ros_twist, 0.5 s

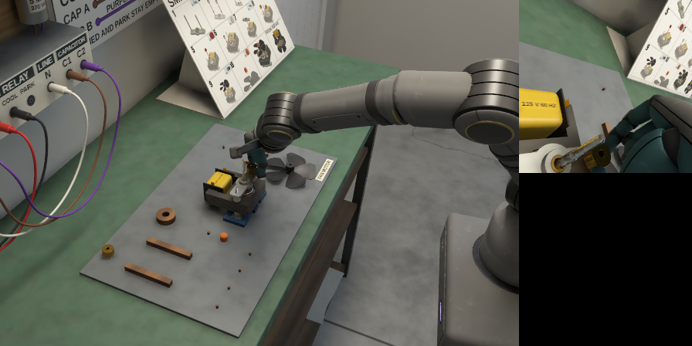R 545 -59 932, 0 0 -100, 52 -85 0, 7, tips 13 25 91, 15 51 92, 6 38 53. Base. Camera 339 749 1608, 18 -75 -63, -96 -26 3

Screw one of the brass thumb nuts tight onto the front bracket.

twist: {linear: {x: 0.001, y: 0.001, z: 0.000}, angular: {x: 0.00, y: 0.00, z: 0.00}}
gripper: {position: 0.020}
thumb: {thumb_x: -0.001, thumb_y: -0.014, thumb_z: 0.000}
index: {index_x: -0.002, index_y: 0.022, index_z: -0.001}
middle: {middle_x: 0.000, middle_y: 0.001, middle_z: 0.010}
cmd_vel: {linear: {x: 0.000, y: 0.000}, angular: {z: 0.000}}
